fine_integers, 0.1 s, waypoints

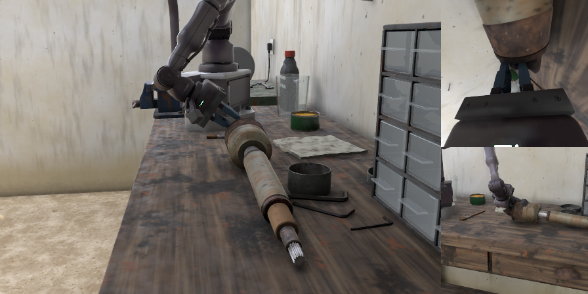R 210 -365 974, 69 45 -56, -53 -22 -82, 17. Camera 626 -1290 1169, -42 87 -25, 90 43 -2
20981,-36466,97439,-18893,11561,-4993,1670

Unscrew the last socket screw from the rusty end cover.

21000,-36403,97455,-19071,11596,-4930,1680
